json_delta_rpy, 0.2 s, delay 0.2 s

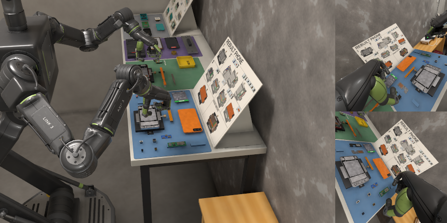R 464 -170 153, 1 0 -100, 87 49 1, 24, tips 17 19 107, 17 75 108, 6 43 75, -10 40 66, -22 39 59. L 468 164 186, 1 -33 -95, -91 39 -15, 25, tips 16 -19 106, 16 -75 107, 6 -44 74, -10 -40 66, -22 -39 60. Base. Camera 372 -1207 868, 10 82 -56, 99 -13 -1

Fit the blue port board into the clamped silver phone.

{"left": {"position": {"x": 0.8, "y": 2.7, "z": -11.0}, "rotation": {"roll": 6.0, "pitch": -0.2, "yaw": -1.7}}}
